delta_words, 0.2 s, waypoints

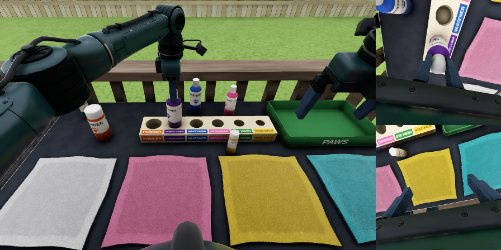R 292 228 293, 0 98 17, 100 0 -1, 110. L -45 314 497, 0 100 -1, 1 -1 -100, 27. Base. Head 0 42. Camera 481, 0 67 74, 100 0 0

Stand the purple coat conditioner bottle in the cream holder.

R right 0 tipaway 0 L down 1 near 1 tipaway 0 close 5 B500500500 E499501
